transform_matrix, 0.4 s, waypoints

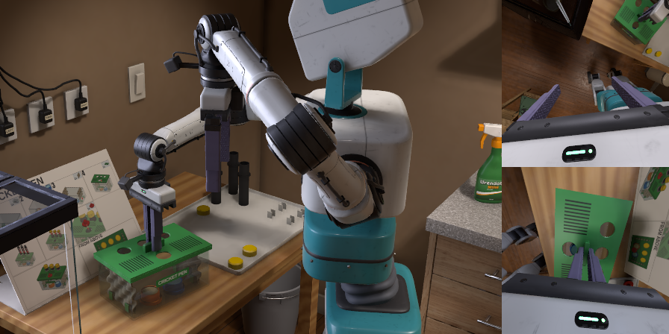R 505 -121 137, 0 0 -100, 74 -67 0, 11. L 300 220 500, 0 0 -100, 0 -100 0, 128. Base. Camera 135 1491 1063, 8 -91 -40, -100 -9 2
right matrix: 0.669 0.744 -0.001 0.505 0.744 -0.669 0.005 -0.121 0.003 -0.004 -1.000 0.137; gripper: 0.011
left matrix: 1.000 0.000 0.001 0.300 0.000 -1.000 -0.001 0.220 0.001 0.001 -1.000 0.500; gripper: 0.128
base: 0.000 0.000 0.000

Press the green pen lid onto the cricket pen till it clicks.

right matrix: 0.661 0.751 0.001 0.505 0.751 -0.661 0.005 -0.121 0.004 -0.003 -1.000 0.130; gripper: 0.000
